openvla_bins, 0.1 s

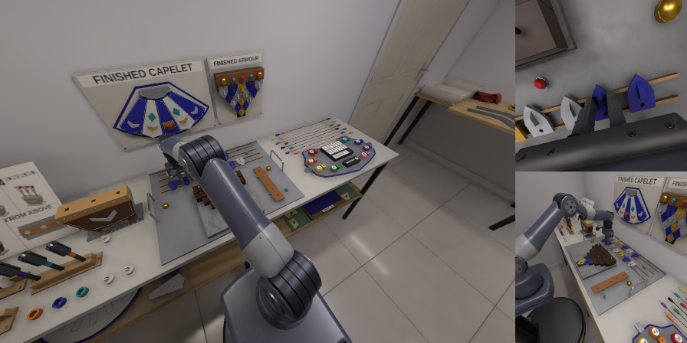R -354 42 847, 0 70 72, -88 34 -33, 21. Base. Camera 675, 0 -70 -72

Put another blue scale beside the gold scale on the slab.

128 128 128 128 128 128 16 128 128 128
